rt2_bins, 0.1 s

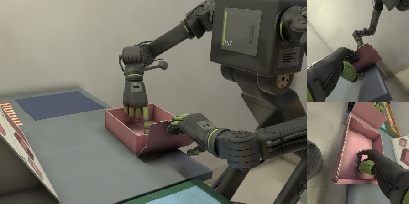R 423 -93 20, -6 -12 -99, 40 91 -13, 0, tips 33 78 95, 29 109 122, 5 41 64, -10 37 58, -22 37 55. L 447 181 67, -3 -69 -72, 3 72 -69, 46, tips 15 -16 124, 21 -77 125, 4 -77 125, -12 -78 121, -27 -80 110. Base. Camera 981 828 438, -53 -79 -31, -84 54 3

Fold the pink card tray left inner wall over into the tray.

0 128 128 128 128 128 128 254 128 128 128 128 128 128 128 128 128 128 128 128 128 128 128 128 124 127 127 129 128 133 128 128 128 128 128 128 128 128 128 128 128 128 128 128 128 128 128 128
